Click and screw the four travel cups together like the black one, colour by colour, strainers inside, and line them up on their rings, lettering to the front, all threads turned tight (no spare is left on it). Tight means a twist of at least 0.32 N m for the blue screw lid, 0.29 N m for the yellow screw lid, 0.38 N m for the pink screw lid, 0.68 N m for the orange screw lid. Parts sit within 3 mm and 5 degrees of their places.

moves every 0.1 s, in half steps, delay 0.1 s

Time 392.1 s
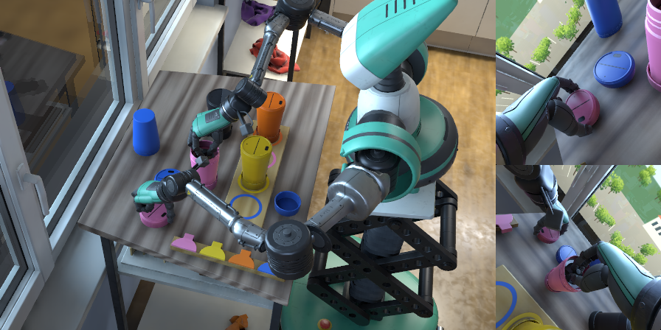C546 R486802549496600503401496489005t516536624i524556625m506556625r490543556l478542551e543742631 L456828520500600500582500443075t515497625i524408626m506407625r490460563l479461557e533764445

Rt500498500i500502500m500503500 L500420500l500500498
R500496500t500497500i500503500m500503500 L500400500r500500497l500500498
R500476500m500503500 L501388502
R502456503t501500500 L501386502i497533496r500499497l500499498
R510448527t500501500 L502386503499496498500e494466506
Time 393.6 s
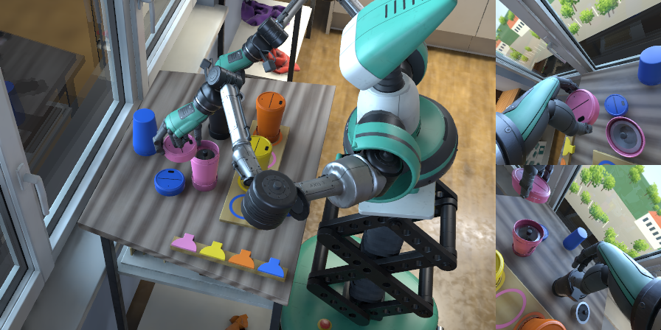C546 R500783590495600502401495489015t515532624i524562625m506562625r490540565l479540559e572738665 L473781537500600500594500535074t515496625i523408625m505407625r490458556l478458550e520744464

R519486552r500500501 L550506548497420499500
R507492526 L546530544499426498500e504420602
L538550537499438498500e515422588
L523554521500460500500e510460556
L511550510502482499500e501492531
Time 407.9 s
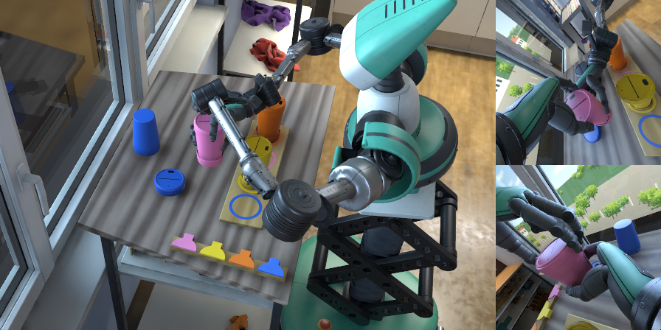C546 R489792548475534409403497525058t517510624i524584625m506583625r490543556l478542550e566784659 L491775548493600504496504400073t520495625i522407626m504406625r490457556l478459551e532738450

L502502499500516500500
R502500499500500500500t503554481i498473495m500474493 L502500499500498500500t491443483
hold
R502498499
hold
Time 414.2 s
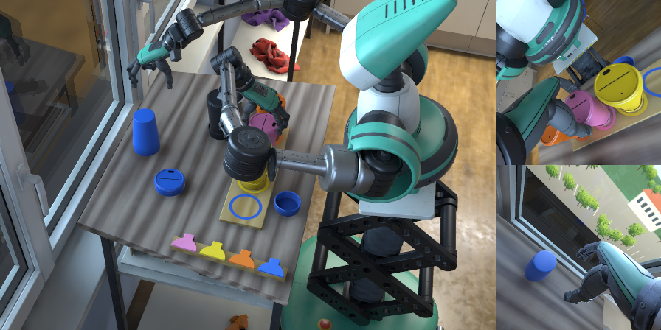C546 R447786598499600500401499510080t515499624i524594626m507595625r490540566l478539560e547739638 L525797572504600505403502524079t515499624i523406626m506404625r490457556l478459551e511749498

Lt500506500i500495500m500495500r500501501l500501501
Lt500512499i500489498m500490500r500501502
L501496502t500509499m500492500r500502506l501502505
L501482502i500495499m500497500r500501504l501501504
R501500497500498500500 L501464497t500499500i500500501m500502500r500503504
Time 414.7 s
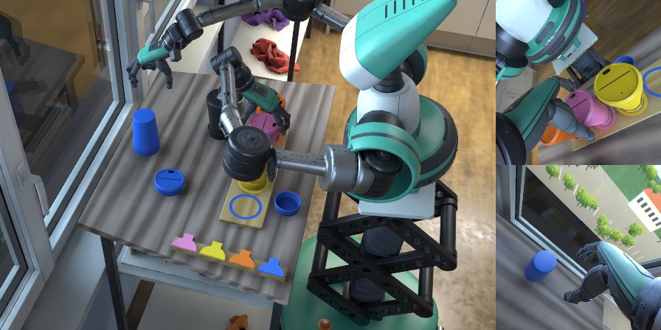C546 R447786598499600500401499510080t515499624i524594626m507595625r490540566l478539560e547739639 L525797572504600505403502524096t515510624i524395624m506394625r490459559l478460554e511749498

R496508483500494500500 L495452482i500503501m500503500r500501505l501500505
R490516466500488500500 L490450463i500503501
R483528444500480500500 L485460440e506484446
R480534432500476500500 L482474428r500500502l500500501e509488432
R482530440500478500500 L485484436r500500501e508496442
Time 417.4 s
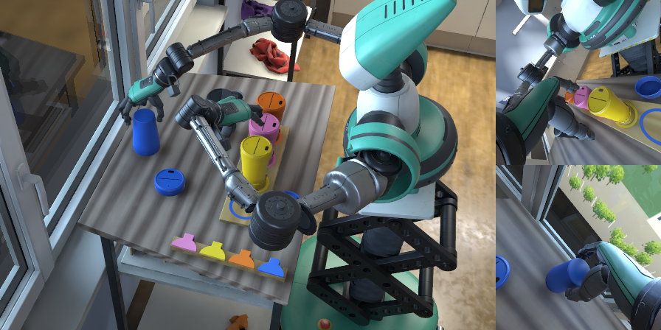C546 R442805582500600500400500490065t515508624i524588626m507587625r490540566l478539560e541751629 L509781548513593535423532445096t515508624i524397625m506397625r490460566l479461559e526753452

Rt500500501i500501500m499500500 L463492476515432457500
Rt502522497i499491499m499491498r500500498l501500498 L463492476515432457500
Rt504544488i498481497m499481494r500500497 L463492476513434454500
R501496502t506557477i498471494m500472491l501500497 L463492476512438449500
R501478502i498470494m500472491r500500497l501500497 L461494477512442445500
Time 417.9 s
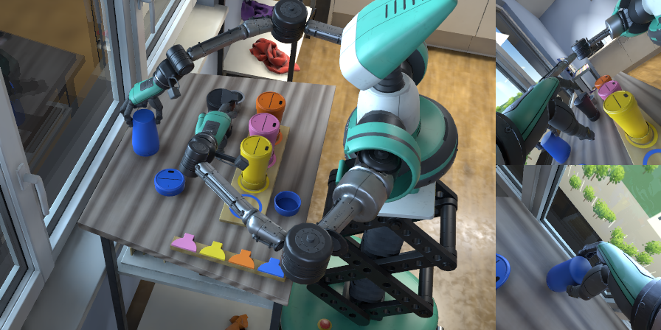C546 R443806582500600500400500490055t515513624i524584625m506583625r490540565l479539558e541751629 L499779543518580557486559421096t515508624i524397625m506397625r490460566l479461559e542758437

R500454500t506556475i497467492m500469489r500500497 L461494477511444443500
R500424500l501500497 L464492478511446440500
R500404500r500500497 L466490477510448439500
R500392500e506456487 L464492478508450435500
R502392499497500499500t506554477i497468493m499471491r500501497l500500498e506454484 L464494478509454432500
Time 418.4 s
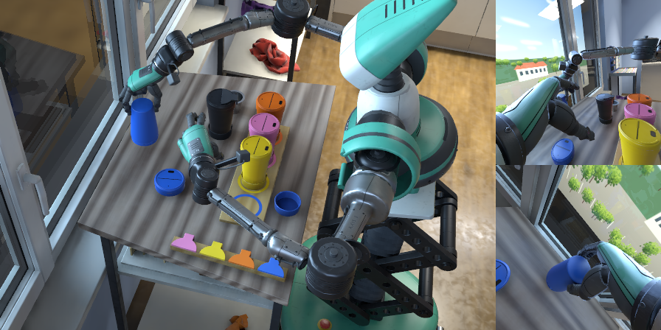C546 R442792582499600499400499490053t515514624i524583625m507582625r490540561l479539555e541746628 L489776538523562575556555438096t515508624i524397625m506397625r490460566l479461559e553760431

R508394495486508500500t506552478i497470493m499472491e512458497 L463494479507458431500
R517406489474516500500t505550480i497471494m499474492l500501498 L464492481508462428500
R528434481457528504500t505548482i497472494r499501498 L464490481509466425500
R539468475444536503500t505546483i497473495m499476493l500501499 L465492480508468424500
R542490473436538501500t505546484i497474495r500501499l500501499e536510577 L463494479506472422500
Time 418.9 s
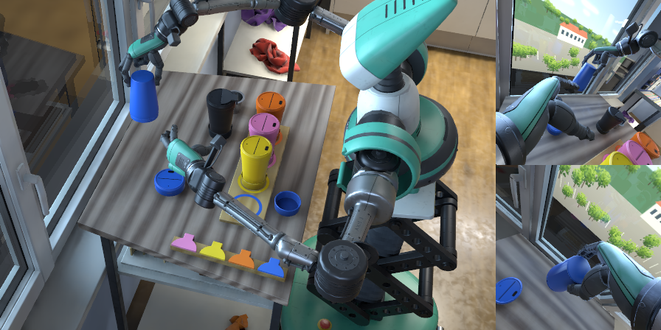C546 R446768579498598482400498501053t514514624i524583625m506582625r490541557l479540552e544737631 L480774532526540588595508469096t515508624i524397625m506397625r490460566l479461559e556759430

R544500472434538498500t505545484r500502499e533516569 L463492479505476420500
R542506470431536493500l500501499e534522564 L461492480505480420500
R543508467430534488500 L464494481505484420500
R541508468431530485500t506548482i497472494m500475492l500501500 L465494482505488420500
R541508468430526484500t506550480i497471494m500474492 L467492483507490426500
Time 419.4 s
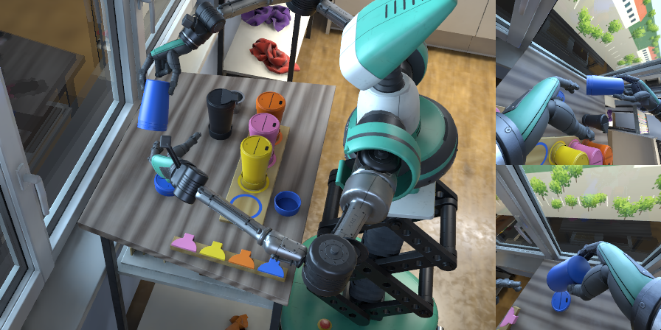C546 R456767570487572432406513532053t514514624i524583625m506582625r490543556l478541551e553741648 L470771527527516595581443487096t515508624i524397625m506397625r490460566l479461559e550758433

R542510466429522479500t506551480 L475494488505492442500
R541510464428520478500e523538532 L485496491503494460500
R539512465431514478500 L494498494
R538512466436510479500t506550480 L499498498501500494500
R529512474451506484500 L500500500500500500500
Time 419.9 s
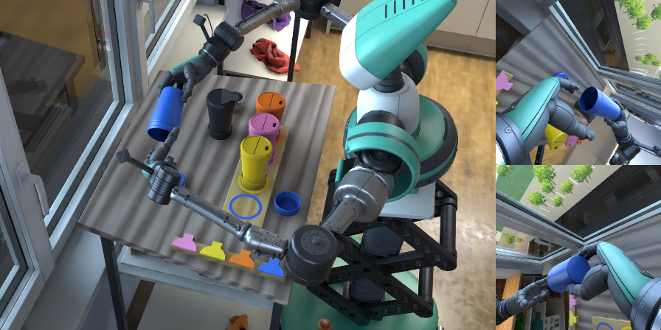C546 R467767560479522405419551529053t514514624i524583625m506582625r490543556l478542551e559751658 L464769524524500597549414488096t515508624i524397625m506397625r490460566l479461559e542757437

R520506482466504489500 L500500500
R509504492484502494500
R503500498
hold
hold
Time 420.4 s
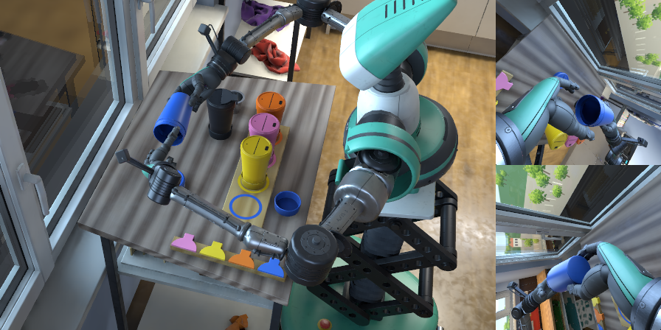C546 R471768556477499403425564517053t514514624i524583625m506581625r490543556l478542551e560758659 L464770524524500597549414488096t515508624i524397625m506397625r490460566l479461559e542757437

L503500515502498499500
L505500530506496498500
L509500539
L510498541t500495500i500503500m500503500
L511498538t500490500i500508500m500509500
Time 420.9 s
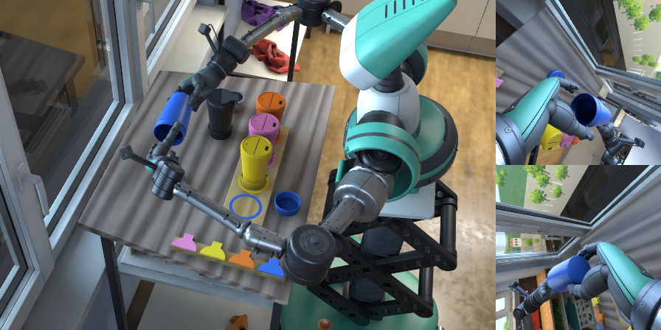C546 R471768556477499403425564517053t514514624i524583625m506581625r490543556l478542551e560758659 L465770530522497597548414487095t515508624i524398625m506397625r490460566l479461559e541757437

L508498531t500486500i500512500m500512500
L505498518t500487500i500511500m500512500
Rt504539488i498478496m500480495 Lt500486500i500511500m500512500
Rt501514498i499492499m500493499 Lt500499500i500506500m500512500
R503498501t500499500i500501500m500501500 Lt501476498i499509500m500509499r500500499l500500499
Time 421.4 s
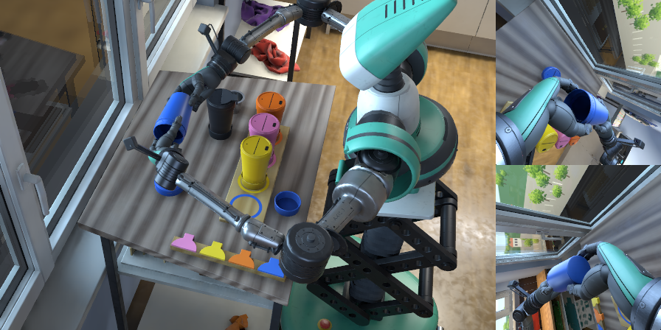C546 R471768556477499403425564517054t514514624i524583625m506582625r490543556l478542551e560758660 L466769535522497597548414487069t515495624i524411625m506411625r490460566l479461559e540757439

Rt500499500i500502500 Lt503453490i499519499m500518496r500500497l500500497
R501500502t500499500i500502500m500502500 Lt506436478i498528497m500526493l501500497
Rt500499500i500502500m500502500 Lt506439479m500528493r500500497
Rt501495499i500505500m500505500r500499501l500499501 Lt506439478i497532495m500531492r500500497l501499498
Rt501489499i500511500m500512500r500500503 Ll501499498
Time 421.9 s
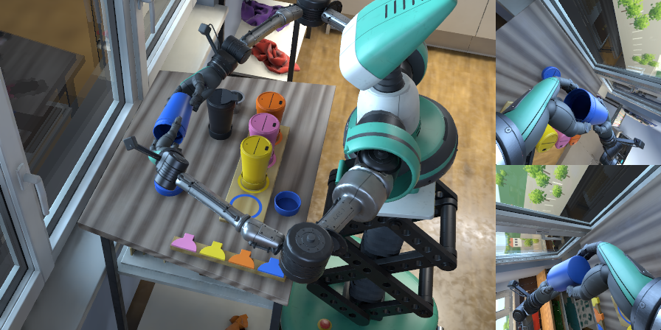C546 R471768556477499403425564517060t514511624i524587625m506585625r490543556l478542551e561758660 L466769535522497597548414486066t515492624i524411626m506411625r490460563l479461556e540757439

R501498504t501486500i500515500m501517500r500499504l501498505 Lr500500497l500500498
R505498523i500509500m500512500r500500505l501499503 Lt506440477r500500497l500500498
R512500547t500506501i500495500m500495500r500498508l501499507 L501498497
R515506571509500499500t500513500i500488500m500488500r500498506 L502498489497502507500t506441478r500499497l500499498
R513514589523498499500i500490500m500488500l500499504e548490533 L506496484494504516500
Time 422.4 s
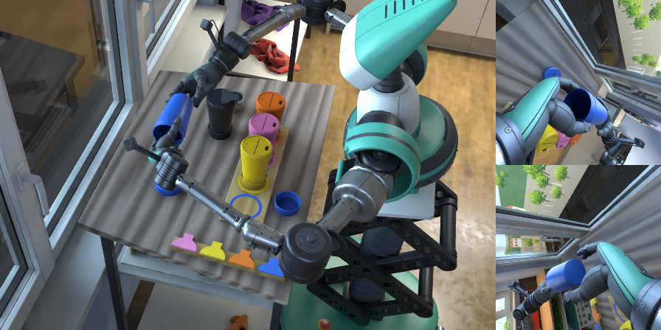C546 R473768563477500403425564518079t515501625i524596626m506596625r490541564l479539557e564758662 L466769535523498597549414487066t515492624i524411625m506411625r490460559l479460553e540757439

R512522599537496498500t500510500i500490500m500489500e545484528 L521492499486506533500t506443480i498531496m499530493l500499498
R510528603544496498500t500512500i500489500m500488500e542486525 L536488519478510550500t506444481i498530496m499529493r500499499
R508532604548496497500t500512500i500490500m500488500e533484517 L548486533474514562500t506445481i498529496m500528493l500499499
R507532603549496499500t500510500i500489500m500488500 L552484540473516568500t506446482r499499499
R507532603550494496500t500509500i500488500m500488500 L552486540473518568500t505446483m500527494r499499499
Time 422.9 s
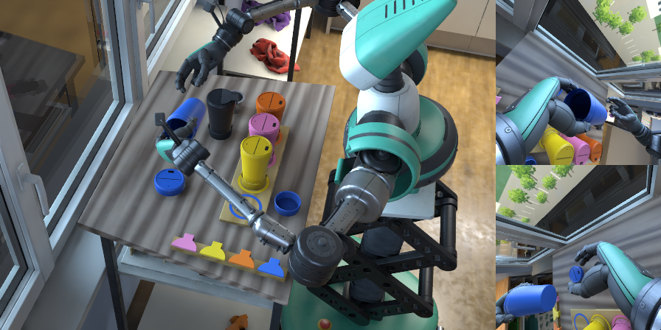C546 R475777590479534408425555537043t515520624i524579626m506577625r490540566l478539560e575755670 L474768538527525593578438494066t515492624i524411625m506411625r490459557l478458551e544756436

R507534603550496496500t500498500i500494500m500499500 L555486541472522566500t505447483r499498499
R506534601550496496500t501513497i499492498m500493498r500500499l501500499 L555486541470528565500
R506534601548494497500t500501500i500496500m500497500r500501500l501500500e519488507 L553486542470534560500
R505534599549492494500t501509498i499494499m500495499e512486504 L554486543469540556500
R505534599549492494500t502525490i498485496m500487495r500500498l500501498e506490501 L554488543468544554500
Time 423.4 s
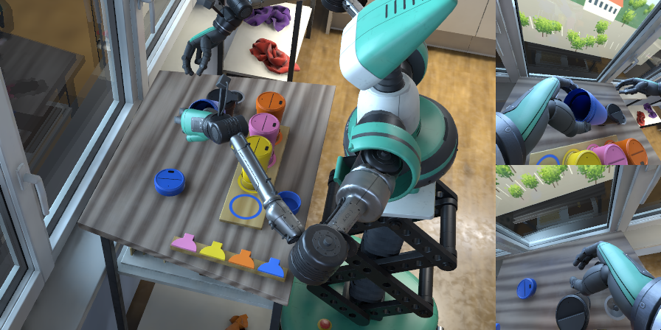C546 R476788620485574434424534555023t516529624i524567625m506567625r490541566l479539559e581752673 L489766549522566572597492478066t515492624i524411625m506411625r490457556l478458551e544754436

R507536598548492493500t500503499i500498499m500498499r500499500l500501500e503496501 L554488543467546552500
R507536598548492493500t501515495i499492498m500492497r500500498l500500499e503496501 L554486543468548550500
R507538598548490493500t498483506i502508503m500507504r500500501l500500501e500498500 L556490545466552543500
R505538599548490493500t499487504i501506502e504502502 L553490544466556539500
R506538597548492493500l500500501e503498501 L553490544464558533500e448466555
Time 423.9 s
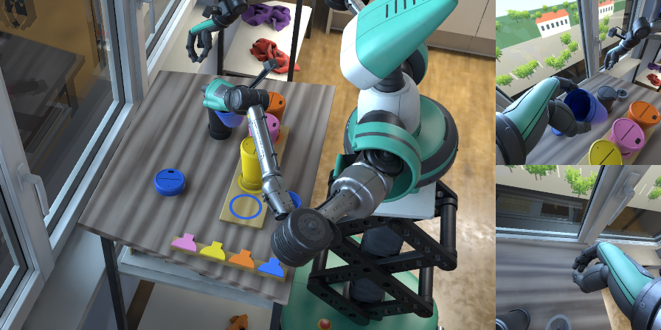C546 R477799648494595471420513559015t515534623i523563625m506564625r490540565l479539559e583751673 L503764559513591539574517435066t515492624i524411625m506411625r490457556l478458551e534748445

R507538591545492492500e501504502 L553492544463560527500e449458564
R505524573537492495500e503502501 L552488543464558526500e455458574
R506524553527494494500 L551494538465554523500e459466572
R501510528516498499500 L538492530474540519500
R501504509 L526496519483528511500
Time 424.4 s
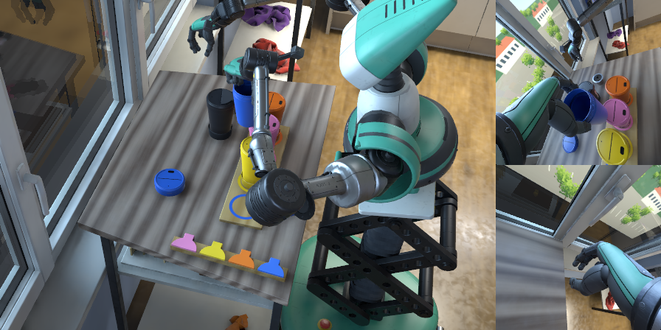C546 R478806666500600499417500556024t515527624i524566625m506566626r490540566l479539559e583752673 L515763569502600503532503405066t515492624i524411625m506411625r490457556l478458551e523738462

L513498508492514505500
hold
L500498500
hold
hold
B495504500
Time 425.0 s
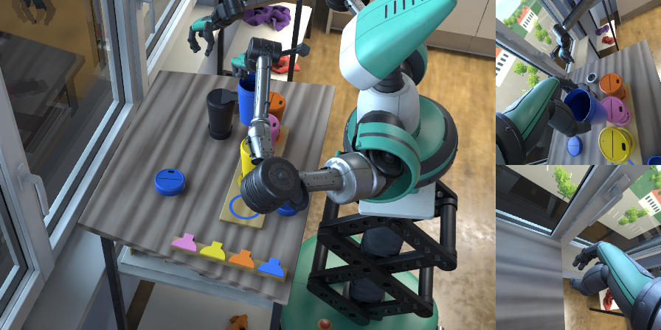C546 R478806666499600500417499556024t515527624i524566625m506566626r490540566l479539559e583752673 L516763570500600500526500403066t515492624i524411625m506411625r490457556l478458551e522737465

B487512500
L504498495 B478521500
B470528500
B463533500
R502496496500500500500 B460536499
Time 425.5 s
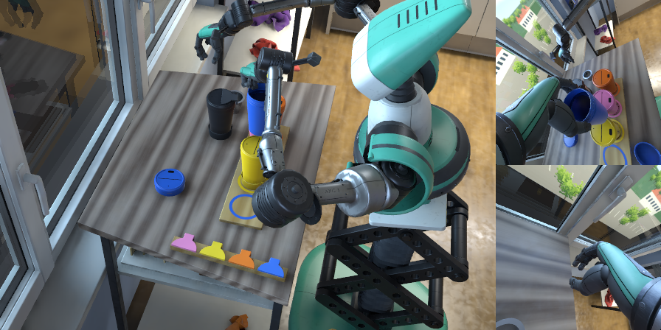C546 R487806652499600500417500556024t515527624i524566625m506566626r490540566l479539559e592752660 L525763556500600500526500403066t515492624i524411625m506411625r490457556l478458551e531737451

B459537499
B461536499
B464532500
B470527500
B477521500
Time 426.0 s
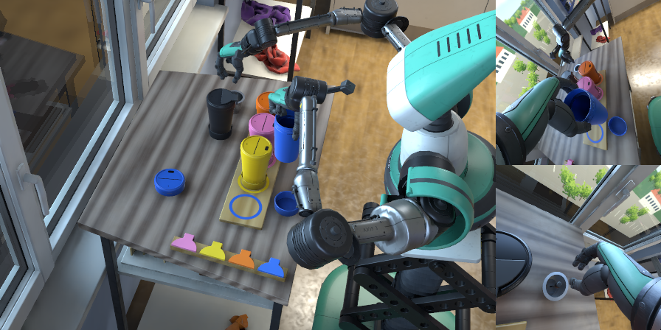C546 R502805632499600500417500556024t515527624i524566625m506566626r490540566l479539559e605752641 L539763535500600500526500403066t515492624i524411625m506411625r490457556l478458551e543737433

B486513500
hold
hold
hold
hold
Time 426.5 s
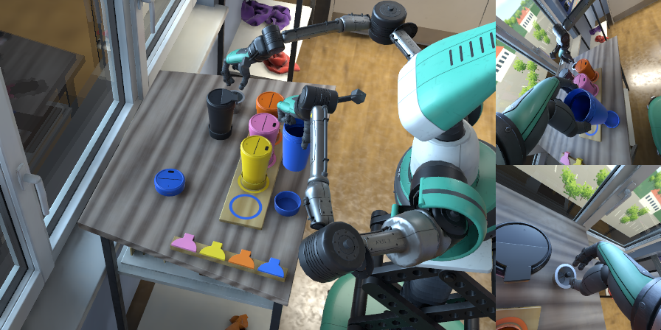C546 R505806627500600500417500556024t515527624i524566625m506566626r490540566l479539559e610752634 L543763531500600500526500403066t515492624i524411625m506411625r490457556l478458551e548737425

hold
hold
hold
hold
hold
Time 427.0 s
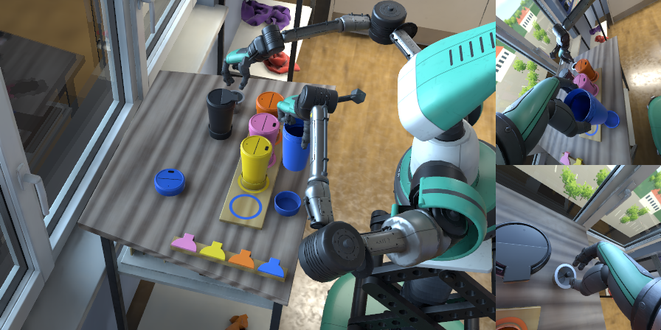C546 R505806626499600500417500556024t515527624i524566625m506566626r490540566l479539559e610752634 L543763530500600500526500403066t515492624i524411625m506411625r490457556l478458551e548737425

Lt506447483i497529496
hold
R500498500 L502516499
R498498501 L500538500
R498498501 L499568498
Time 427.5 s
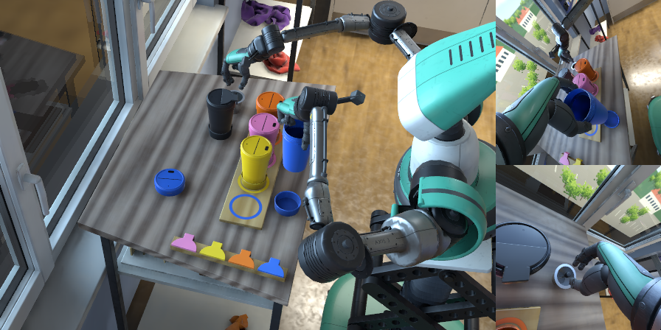C546 R505806627499600500417500556024t515527624i524566625m506566626r490540566l479539559e610752634 L543765530500600500526500403066t517493624i523411625m505411625r490457556l478458551e548738425

L499592498501500502500
L501606497e499540484
L501606497e500536486
L501588497e500532488
L502566499e498526494
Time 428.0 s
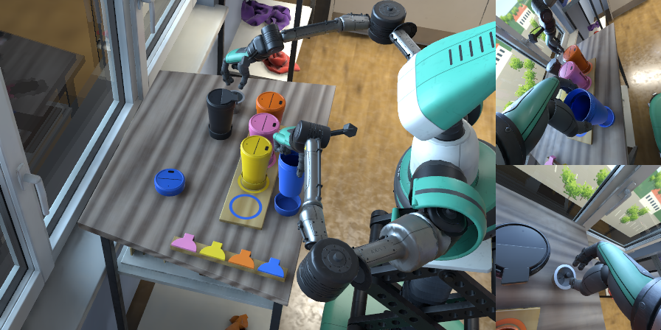C546 R505806627499600500417500556024t515527624i524566625m506566626r490540566l479539559e610752634 L543790530500600500526500403066t517493624i523411625m505411625r490457556l478458551e547747422

L502538499501500502500t503446483m501527494e499516496
hold
hold
hold
L500500500
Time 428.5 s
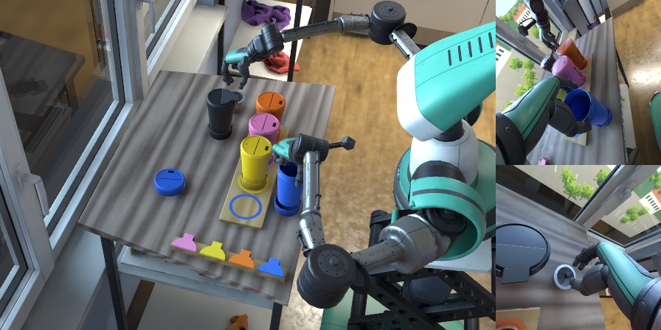C546 R505806627499600500417500556024t515527624i524566625m506566626r490540566l479539559e610752634 L543797530499600501526501403066t516492624i523411625m506411625r490457556l478458551e547751421

L500514500
L499532498498500501500
L498544497
L499546496
L501544494t503447483
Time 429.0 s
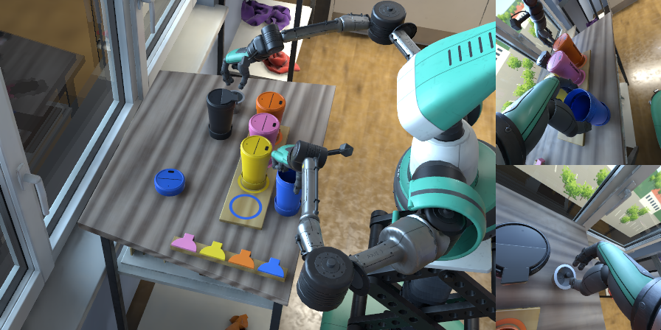C546 R505806627500600500417500556024t515527624i524566625m506566626r490540566l479539559e610752634 L543804529499600500526500403066t516492624i523411625m506411625r490457556l478458551e547753421

L502544492
L501544494t504446483i499527497m500526494
L501538494495500496500t505445482i499529497m500527494
L501530494
Lt505446483i498527497m500526495
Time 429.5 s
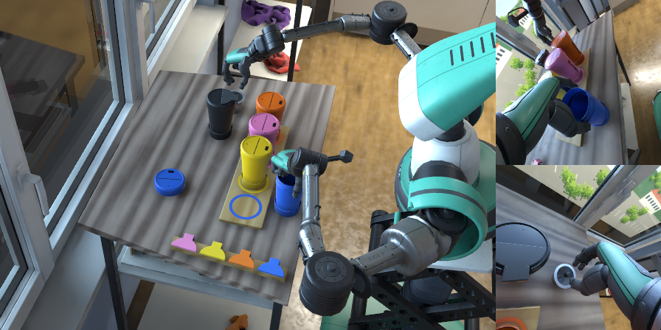C546 R505806627499600500417500556024t515527624i524566625m506566626r490540566l479539559e610752634 L543806529497600502526502403065t514492624i524411625m506412624r490457556l478458551e547755420

hold
Lt505448483m500525495
hold
R497514499
R497534499t500501500i500499500m500498500
R498548501t500505500i500495500m500494500
R498548501
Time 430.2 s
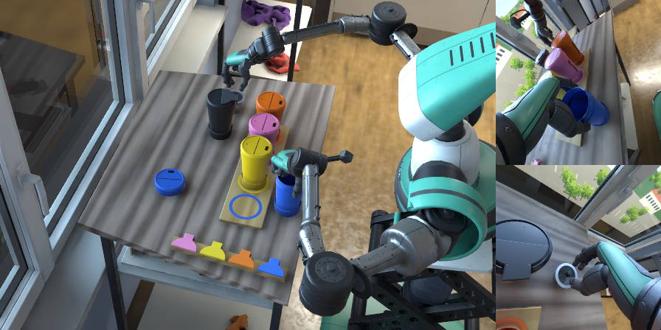C546 R505808626499600500417500556023t515527624i524566625m506566626r490540566l479539559e610753634 L543806529497600502526502403065t514492624i524411625m506411624r490457556l478458551e547756420

R498532501i500495500m500494500
R497516499t500504500i500495500m500494500
Rt500504500i500495500m500494500
Rt500504500i500494500m500494500
R498500501t500504500i500494500m500494499
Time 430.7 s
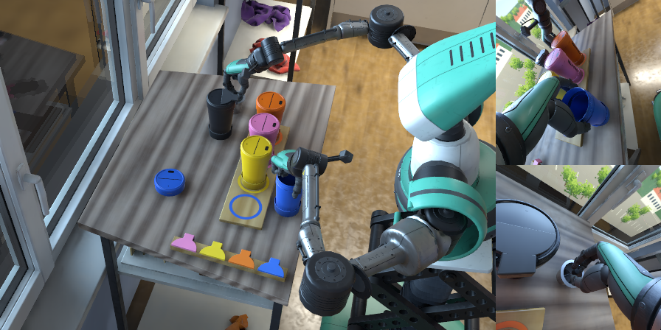C546 R506815626499600499417500556009t515534624i524559626m506557626r490540566l479539559e609756634 L543806529497600502526502403065t514492624i524411625m506411624r490457556l478458551e547756420

Rt500503499i500498499m500498499
Rt501508497i499497498m500498498r500500499l500500499
Rt501513495i498495497m500497497r500500497l501500497
Rm500495497
Rt501512496i498493497r500500497
